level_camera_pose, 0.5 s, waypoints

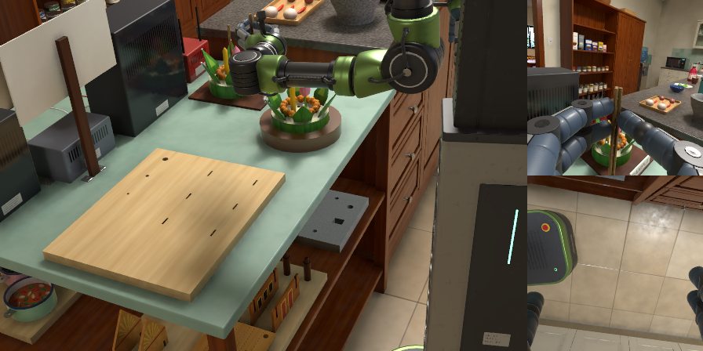R 440 708 1621, 0 100 0, 20 0 98, 126, tips 0 -75 146, 12 74 147, -12 74 147. L -69 577 1524, -28 -5 96, 96 1 28, 3, tips 0 11 145, 12 -10 146, -12 -9 146. Base. Camera 896, -4 55 84, 100 7 0
R610677655500600500520500598126t500500500i500500500m500500500 L483644631472495596596501528003t500500500i500500500m500500500 B500500500

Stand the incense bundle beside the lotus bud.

L507652646500497600600502500000t500494497i500506498m500506498
